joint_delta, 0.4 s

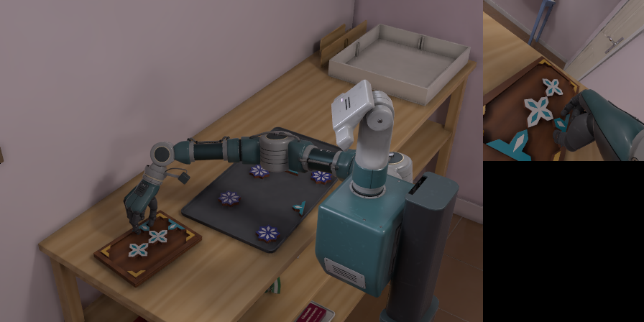R joints 80 3 -81 39 108 -63 -57, 664 121 871, 1 1 -100, 9 100 2, 18, tips 15 24 124, 15 70 126, 6 42 72, -10 40 64, -21 39 57. Torso joints 643. Base. Camera -396 1088 2091, 48 -66 -58, -81 -59 0

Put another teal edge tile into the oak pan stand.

R537620455683498547640501t500500500i500500500m500501502r500500502l500500501 T498 B500500500
